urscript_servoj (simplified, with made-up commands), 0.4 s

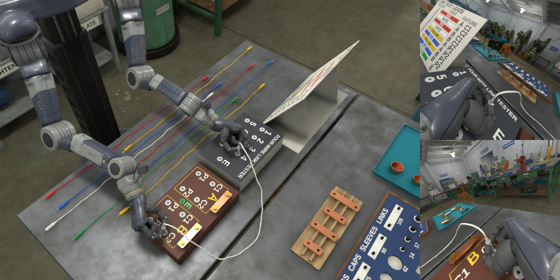R joints 22 41 -37 59 -17 -39 110, 755 -272 73, 75 32 -58, 43 -90 6, 0, tips 21 36 107, 19 57 108, 6 45 63, -10 44 56, -22 42 50. L joints -33 42 34 60 -49 -35 101, 747 94 98, 76 -42 -50, -47 -88 2, 0, tips 18 -37 105, 19 -57 107, 6 -45 63, -10 -44 55, -22 -42 50. Torso joints 554. Base. Camera 1149 -499 1058, -42 46 -78, 74 67 -1
right: servoj([0.3919, 0.7240, -0.6478, 1.0234, -0.2990, -0.6790, 1.9180])
right: rq_move(255)
right: set_thumb([0.021, 0.036, 0.107])
right: set_index([0.019, 0.057, 0.108])
right: set_middle([0.006, 0.045, 0.063])
right: set_ring([-0.010, 0.044, 0.056])
right: set_little([-0.022, 0.042, 0.050])
left: servoj([-0.5766, 0.7368, 0.5943, 1.0478, -0.8475, -0.6039, 1.7620])
left: rq_move(255)
left: set_thumb([0.018, -0.037, 0.105])
left: set_index([0.019, -0.057, 0.107])
left: set_middle([0.006, -0.045, 0.063])
left: set_ring([-0.010, -0.044, 0.055])
left: set_little([-0.022, -0.042, 0.050])
set_torso([0.554])
set_base([0.000, 0.000, 0.0000])

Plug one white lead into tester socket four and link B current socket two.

right: servoj([0.3957, 0.7183, -0.6649, 1.0154, -0.3372, -0.6683, 1.9441])
right: set_thumb([0.018, 0.054, 0.096])
right: set_index([0.024, 0.036, 0.090])
right: set_ring([-0.010, 0.044, 0.055])
left: servoj([-0.5742, 0.7345, 0.5959, 1.0439, -0.8455, -0.6016, 1.7620])
left: set_thumb([0.020, -0.053, 0.097])
left: set_index([0.023, -0.039, 0.093])
left: set_ring([-0.011, -0.043, 0.055])
left: set_little([-0.021, -0.042, 0.050])
set_base([0.000, 0.000, 0.0001])
